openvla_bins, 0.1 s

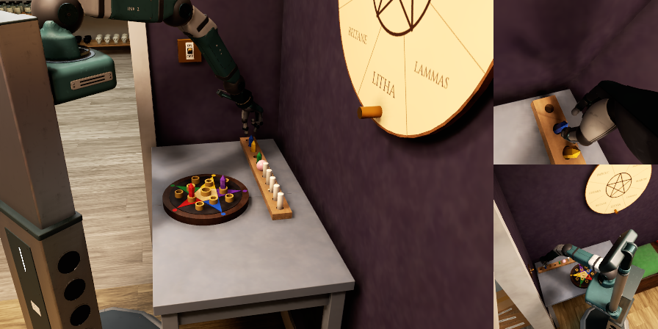R 17 -131 1755, -7 88 47, 75 -26 60, 16, tips 15 25 125, 15 69 125, 6 43 74. Base. Camera 782, 1 -89 -46

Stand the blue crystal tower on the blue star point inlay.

128 130 129 128 128 128 41 128 128 128 128 128 128 128 128 128 128 128 128
